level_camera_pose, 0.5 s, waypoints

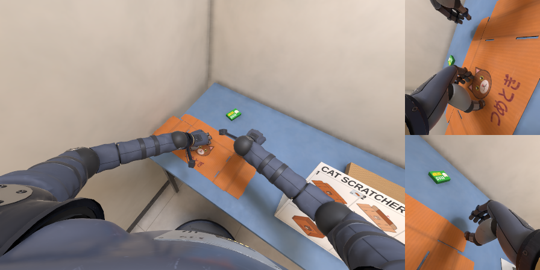R 221 697 396, 14 99 8, 59 -15 80, 32, tips 15 23 125, 21 70 126, 4 70 125, -12 71 122, -28 73 109. L -16 750 417, -12 95 27, -91 0 -41, 64, tips 23 -12 125, 22 -91 126, 4 -90 125, -12 -91 122, -27 -93 108. Base. Head 12 57. Camera 770, 0 84 54, 100 0 0
R555674349514599508559485580032t500500500i500500500m500500500r500500500l500500500 L496687354488595527409500459064t500500500i500500500m500500500r500500500l500500500 B500500500 E500500

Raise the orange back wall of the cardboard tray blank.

R555674350508600504553492584032t500499500 L497691353492596528409504459067t495504501i499500500r500501500
